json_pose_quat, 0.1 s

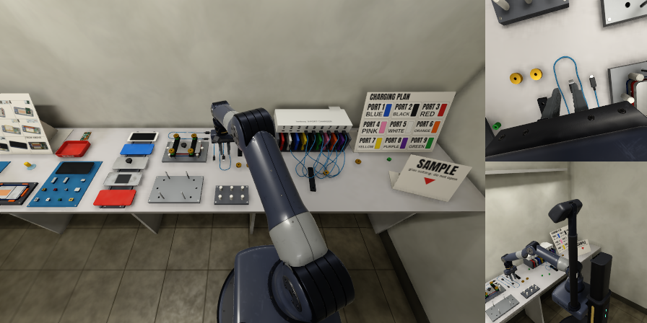R 620 239 842, -16 -2 -99, -8 100 0, 24. Base. Head 0 52. Camera 17 154 1541, 61 0 -79, 0 -100 0
{"arm": {"position": [0.620, 0.239, 0.842], "rotation": [0.082, 0.041, -0.996, 0.005], "gripper": 0.024}, "base": [0.000, 0.000, 0.000], "head": [0.000, 0.909]}

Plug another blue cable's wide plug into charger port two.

{"arm": {"position": [0.625, 0.245, 0.826], "rotation": [0.083, 0.037, -0.996, 0.005]}, "head": [-0.003, 0.906]}
